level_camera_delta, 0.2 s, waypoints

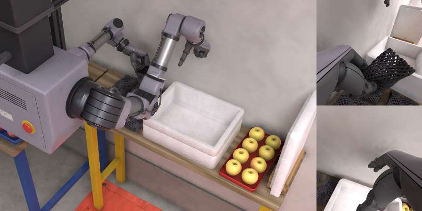R 157 1056 1393, -25 97 2, 62 14 77, 96, tips 15 -12 123, 26 105 124, 5 106 125, -11 40 66, -27 37 60. L -28 1225 1496, 19 71 -68, -97 5 -22, 3, tips 15 -35 125, 21 -53 125, 5 -52 125, -11 -40 64, -27 -38 58. Base. Camera 1376, 2 69 73, 100 -3 0

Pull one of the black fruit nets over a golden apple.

R500500500t500500500r500500500l500500501 L526490481482490502497t501497499i500502499m500500500r500500500l500500499
